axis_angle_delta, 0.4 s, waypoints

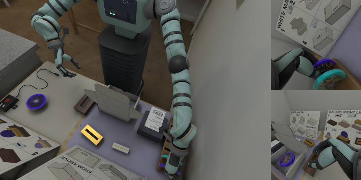R 490 -43 207, -16 70 -70, 98 5 -17, 28, tips 12 19 104, 18 59 106, 3 60 105. L 694 492 78, 6 25 -97, -100 3 -6, 8, tips 12 -26 105, 18 -46 105, 3 -46 105. Base. Camera 792 312 704, -54 -11 -84, -36 93 10

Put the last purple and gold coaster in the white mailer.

right position: 0.0 0.0 0.0; gripper: 2.8; thumb: 0.0 0.0 0.0; index: 0.0 0.0 0.0; middle: 0.0 0.0 0.0
left position: 0.0 0.0 3.5; gripper: 0.0; thumb: 0.2 -2.2 -0.8; index: -0.1 1.3 -0.5; middle: 0.1 0.5 -0.3
base: 0.0 0.0 0.0
